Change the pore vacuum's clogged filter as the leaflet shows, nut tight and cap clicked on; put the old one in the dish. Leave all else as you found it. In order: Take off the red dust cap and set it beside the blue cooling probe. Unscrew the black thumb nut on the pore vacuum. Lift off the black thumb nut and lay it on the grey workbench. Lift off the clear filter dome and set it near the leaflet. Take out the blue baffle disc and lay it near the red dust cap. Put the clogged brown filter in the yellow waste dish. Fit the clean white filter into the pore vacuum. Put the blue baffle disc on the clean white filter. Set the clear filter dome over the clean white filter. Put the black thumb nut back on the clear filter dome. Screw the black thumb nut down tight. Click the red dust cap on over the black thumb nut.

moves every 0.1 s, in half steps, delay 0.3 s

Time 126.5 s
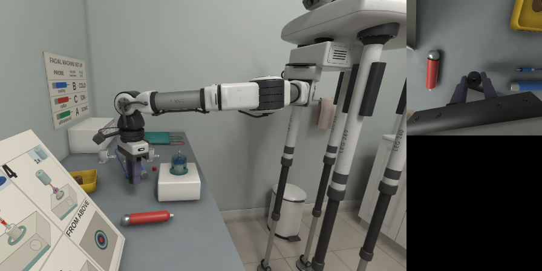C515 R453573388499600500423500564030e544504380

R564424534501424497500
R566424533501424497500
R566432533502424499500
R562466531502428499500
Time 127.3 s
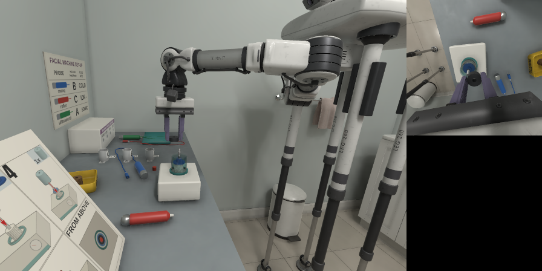C515 R480548402499600500408499461030e566485371

hold
hold
hold
hold
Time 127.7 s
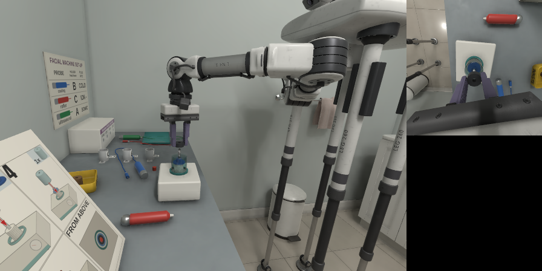C515 R482552403499600500411499455030e567487371

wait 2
R502500499
R501504497
R501506497
R502510499
R502512499
R500512500
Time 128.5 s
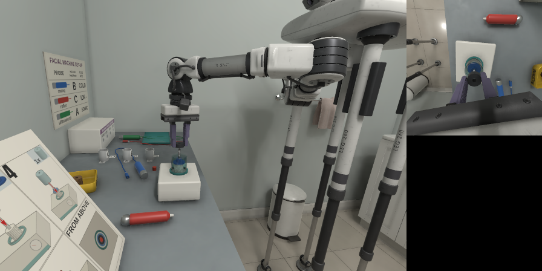C515 R482553403499600500411499455030e567487370

R500512500
R500512500
R500510500
R500510500
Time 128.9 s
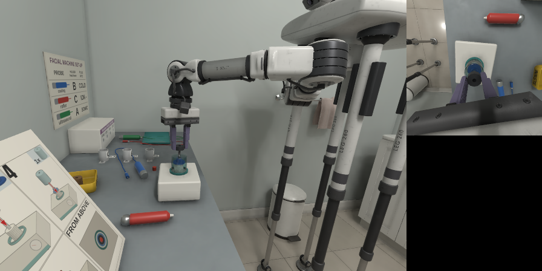C515 R482556403500600500411500455030e567488370

R500512500
R500510500
R500508500
R500506500
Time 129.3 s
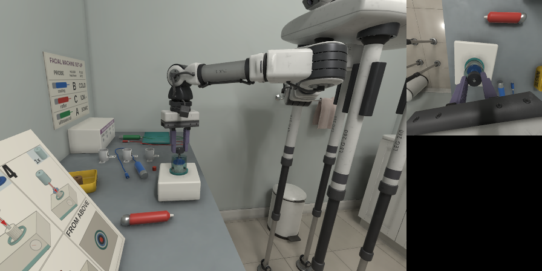C515 R482558403499600500411499455030e567489370

R500506500
R502504499
R501508497
hold
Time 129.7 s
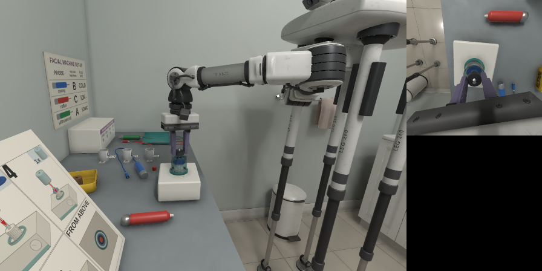C515 R482559403499600500411499455030e567490370

R500500500
hold
hold
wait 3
R501500497500548500500
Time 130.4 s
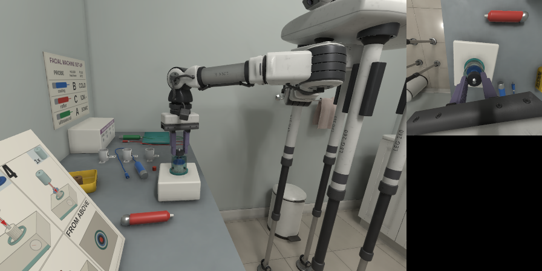C515 R482559403499600500411499455030e567490370

R499500498500596500500
R499500498500614500500
R499500498500616500500
R499500498500616500500
R499500498500614500500
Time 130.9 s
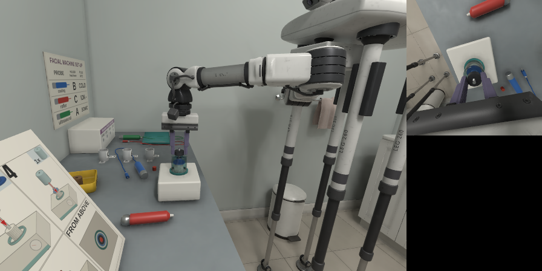C515 R482559403500600500401500511030e566492370

R499500498500614500500
R499500498502616499500
R499500498502616499500
R499500498501614502500
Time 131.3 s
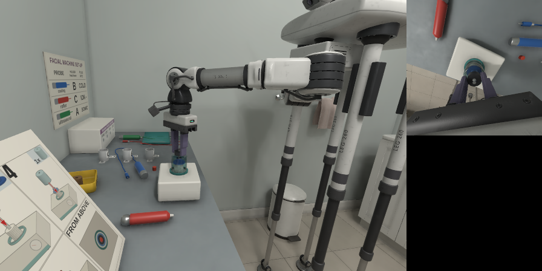C515 R482559403500600500444500583030e566494369

R499500498501614502500
R499500498501616502500
R499500498503616501500e499520498
R499500498502614499500
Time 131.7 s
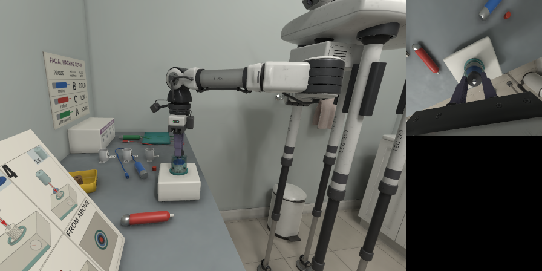C515 R482560403500600500527500596030e566497369

R500500500502614499500
R500500500502616499500
R500500500502616499500
R501502497502614499500
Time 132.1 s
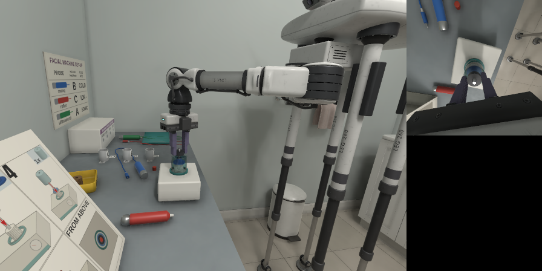C515 R482560403500600499591500541030e566499369

R501502497502614499500
R501502497502616499500
R501502497500616500500
R501502497500614500500
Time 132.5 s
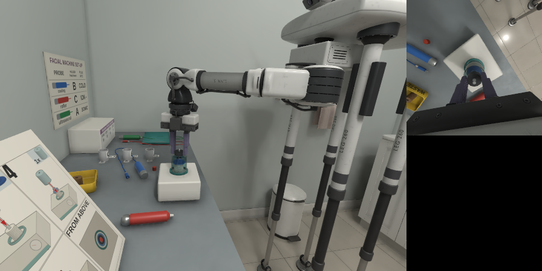C515 R482560403500600499590500456030e566501369

R501502497500614500500
R501502497500608500500
R501500497502568499500
hold
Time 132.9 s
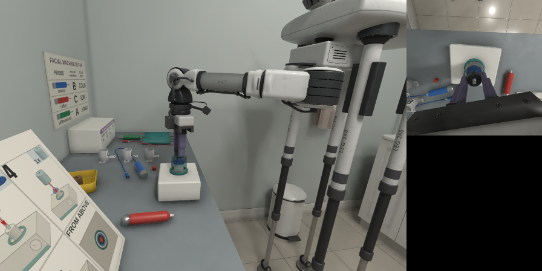C515 R482560403500600499535499406030e566501369

hold
R502500499500500500500
hold
hold
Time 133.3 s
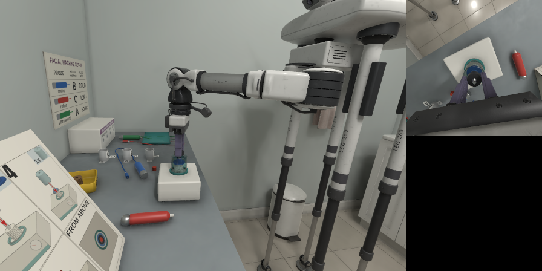C515 R482560403500600499494499400030e566502369

R501500497500498500510
R501500497500498500509
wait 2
R500500500500492500500
R499500503500452500500
R499500503500408500500e502506499
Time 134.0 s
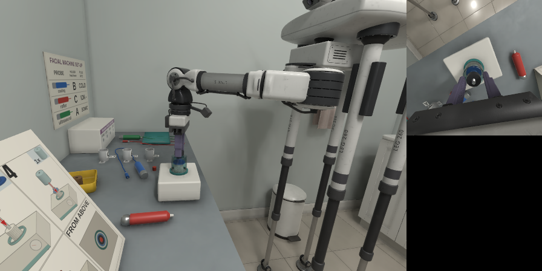C515 R482560403500600499494499400039e566502368

R500500500500388500500
R500502500500384500500
R500500500500384500500
R500500500500386500500
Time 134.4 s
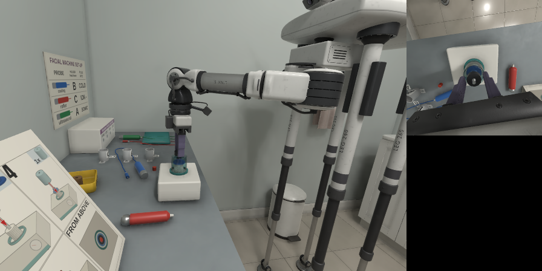C515 R482560403500600500550500413039e566502368

R500500500500386500500
R500500500500384500500
R500498500500384500500
R500498500499386498500
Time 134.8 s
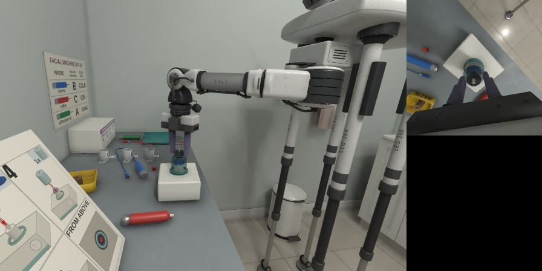C515 R482560403500600500598500482039e566500369

R500500500499386498500
R498500501500386500500e498498501
R500500500500384500500
R500500500500384500500
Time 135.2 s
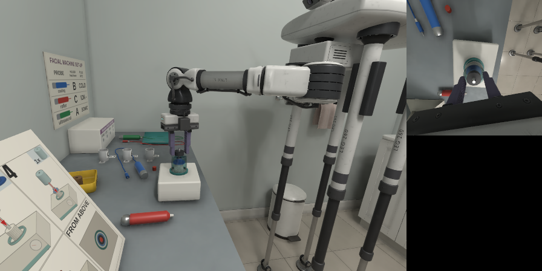C515 R482560403501600500577500564039e566498369

R500500500500386500500
R500500500500386500500
R500500500499384498500e498494501
R500500500499384498500
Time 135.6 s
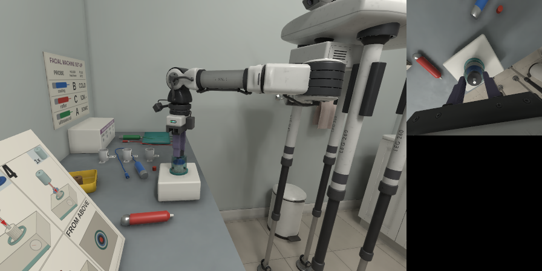C515 R482560403500600501501499600039e566497369

R500500500498386501500
R500500500498386501500
R500500500499384498500
R500498500499384498500
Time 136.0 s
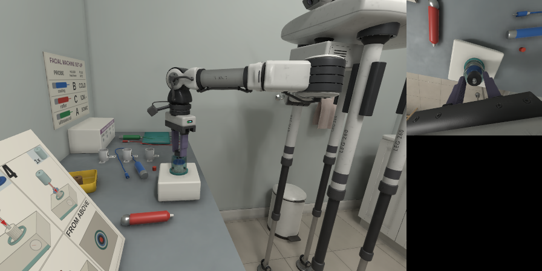C515 R482560403500600500431500572039e566495369

R500500500500386500500
R500500500500394500500e503492501
R500500500500434500500
R498500501500476500500
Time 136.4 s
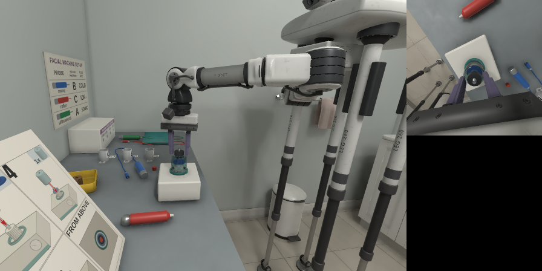C515 R482560403500600500401500483039e566490370

hold
hold
R500500500500502500461
hold
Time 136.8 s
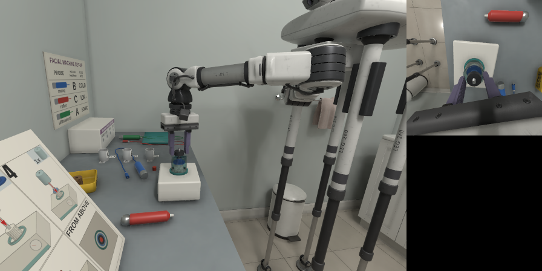C515 R482560403500600500411500454039e566490370

R500500500500500500500
hold
hold
hold
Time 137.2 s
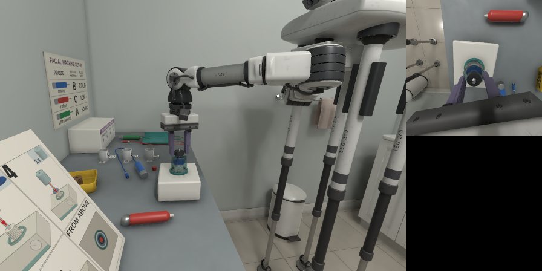C515 R482560403500600500411500455031e566490370

R500500500500508500500
R499500498500548500500
R499500498500592500500
R500500500501610502500
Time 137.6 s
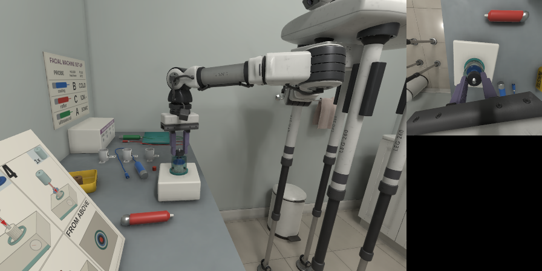C515 R482560403500600500410500457030e566490370

R500500500501614502500
R500500500500616500500
R500500500501616502500
R500500500503616501500
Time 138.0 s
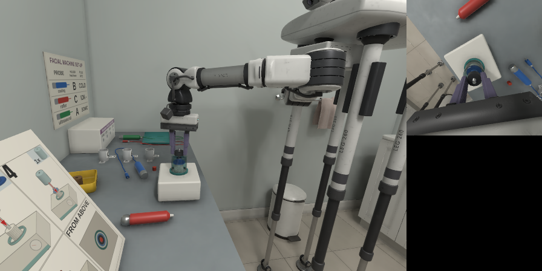C515 R482560403500600500405500532030e566493370

R499500498500614500500
R499500498501614502500
R499500498503616501500
R501500497503616501500e499518498
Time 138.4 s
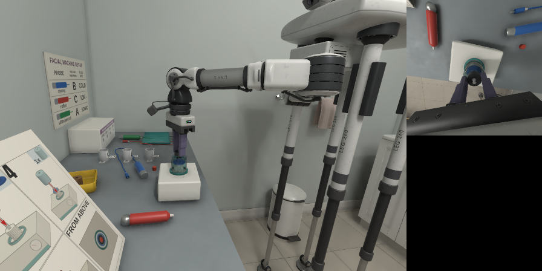C515 R482560403500600500463500593030e566495369

R499500498501614502500
R499500498503614501500
R501500497503616501500
R501500497500616500500
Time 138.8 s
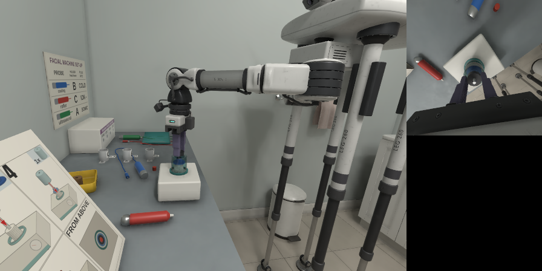C515 R482560403500600500548500588030e566498369

R501500497500614500500
R501500497502614499500
R501500497500616500500
R501500497500616500500
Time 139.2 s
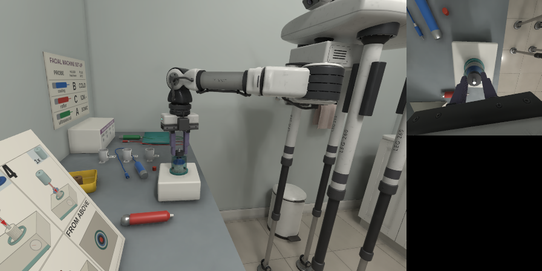C515 R482560403500600500598500520030e566500369

R501500497500614500500
R499500498500614500500
R499500498500616500500e502510499
R499500498501616502500
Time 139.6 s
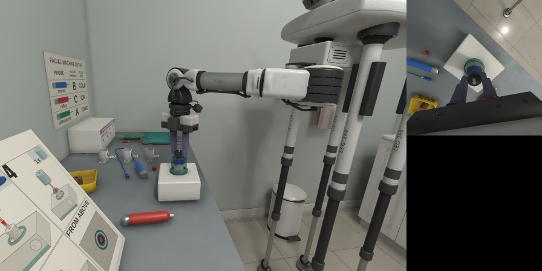C515 R482560403500600500578500438030e566501369

R499498498500606500500
R499498498502566499500
R499498498503524501500
hold
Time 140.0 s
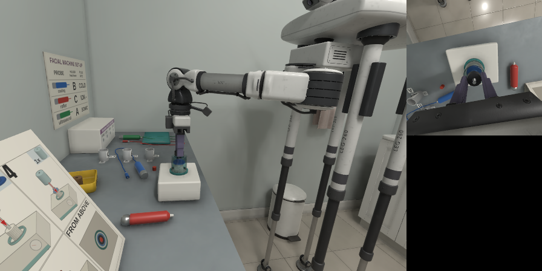C515 R482560403500600499505499400030e566502369

hold
R499498498500498500510
R499498498500498500509
hold
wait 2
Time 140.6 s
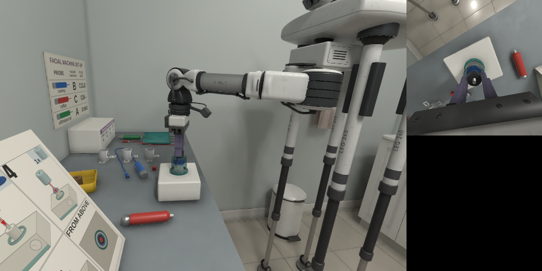C515 R482560403500600500494500400030e566502369

hold
R500500500500492500500
R500500500500452500500
R500502500500408500500
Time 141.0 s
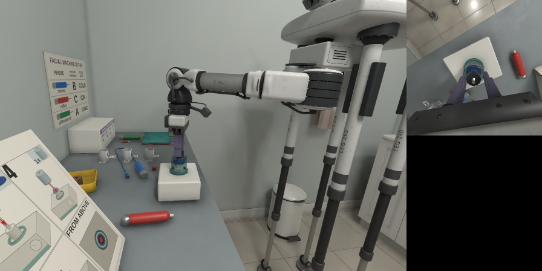C515 R482560403500600500495500400039e566502369

R500502500500388500500e500498500
R500500500500386500500
R500500500500386500500
R500500500499384498500
